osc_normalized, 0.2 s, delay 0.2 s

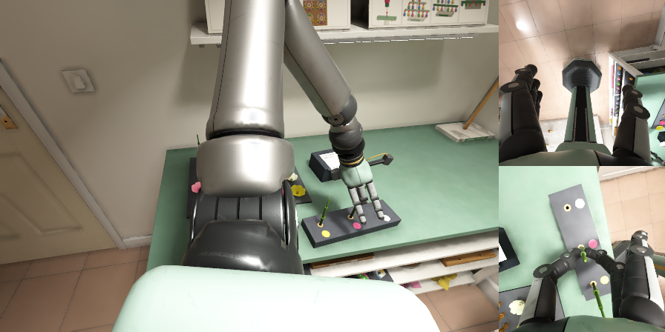R -238 -560 136, -42 2 -91, -9 99 6, 2, tips 0 -9 145, 23 82 144, 0 11 146, -23 82 144. L 484 33 334, 0 0 -100, 0 -100 0, 126, tips 0 76 145, 23 -74 147, 0 -74 147, -23 -74 147. Base. Head -86 41. Camera 58 -87 644, 5 -75 -65, -100 -7 0

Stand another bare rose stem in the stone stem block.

[0.002, 0.000, -0.030, 0.000, 0.000, 0.000, 1.00, 0.000, 0.000, 0.000, 0.000, 0.000, 0.000, 0.000, 0.000, 0.000, 0.000, 0.000, 0.000, 0.000, 0.000, 0.000, 0.000, 0.000, 0.000, -1.00, 0.000, 0.000, 0.000, 0.000, 0.000, 0.000, 0.000, 0.000, 0.000, 0.000, 0.000, 0.000, 0.000, 0.000, 0.000, 0.000, 0.000]
